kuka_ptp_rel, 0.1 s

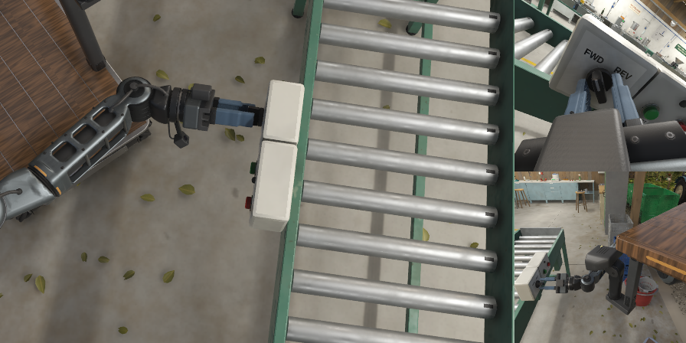R joints 31 78 -112 129 -30 -57 58, 777 339 954, 70 71 0, 52 -52 68, 30. Torso joints 246. Camera 1087 38 2033, -18 22 -96, 61 79 6

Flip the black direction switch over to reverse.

PTP_REL {A1 -0.18, A2 0.11, A3 0.02, A4 -0.10, A5 0.11, A6 -0.07, A7 -0.23}
